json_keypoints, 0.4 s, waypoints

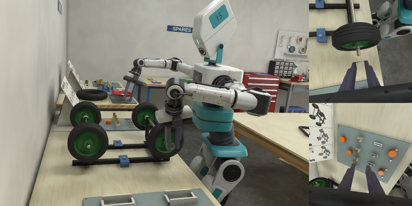R 525 -282 157, 24 38 -89, -91 -23 -35, 34. L 324 472 143, -10 -33 -94, -96 -20 18, 26. Base. Camera 494 1461 533, -8 -97 -22, -99 7 8
{"right": {"points": [496.2, -328.4, 263.9, 549.9, -276.0, 166.4, 500.9, -288.7, 147.6]}, "left": {"points": [336.7, 511.9, 255.3, 302.2, 467.1, 147.0, 346.4, 476.3, 138.9]}, "base": [0.0, 0.0, 0.000]}

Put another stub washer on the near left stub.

{"right": {"points": [496.3, -328.6, 263.7, 550.0, -276.2, 166.2, 501.0, -288.9, 147.4]}, "left": {"points": [342.3, 486.7, 255.2, 320.3, 444.6, 144.6, 339.5, 448.7, 141.0]}, "base": [-0.1, -0.2, 0.000]}
